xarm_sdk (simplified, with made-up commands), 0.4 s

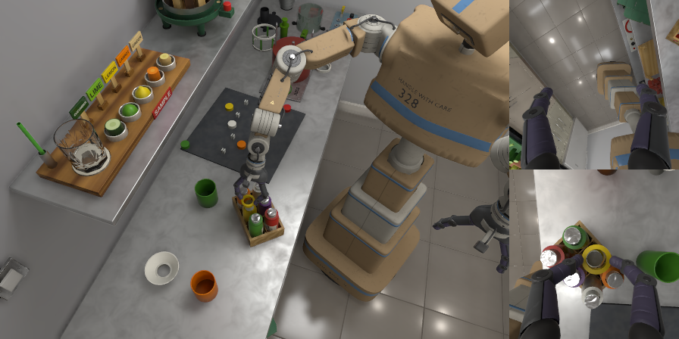R 581 -290 174, 33 11 -94, 34 -94 0, 39, tips 0 -24 145, 0 31 146. L 455 280 488, 0 0 -100, 0 -100 0, 126, tips 0 75 146, 0 -74 147. Base. Camera 1007 155 1260, -40 -39 -83, -69 73 -1
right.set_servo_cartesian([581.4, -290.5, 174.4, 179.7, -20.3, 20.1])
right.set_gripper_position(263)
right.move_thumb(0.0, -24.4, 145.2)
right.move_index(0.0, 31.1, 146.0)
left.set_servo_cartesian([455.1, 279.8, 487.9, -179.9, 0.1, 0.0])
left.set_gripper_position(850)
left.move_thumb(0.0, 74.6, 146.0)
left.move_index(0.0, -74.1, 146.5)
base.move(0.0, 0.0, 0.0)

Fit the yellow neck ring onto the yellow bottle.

right.set_servo_cartesian([579.0, -290.6, 170.8, 179.7, -20.3, 20.0])
right.set_gripper_position(164)
right.move_thumb(0.0, -1.4, 135.8)
right.move_index(0.0, -5.8, 131.6)
left.set_servo_cartesian([455.2, 279.8, 487.8, -179.9, 0.1, 0.0])
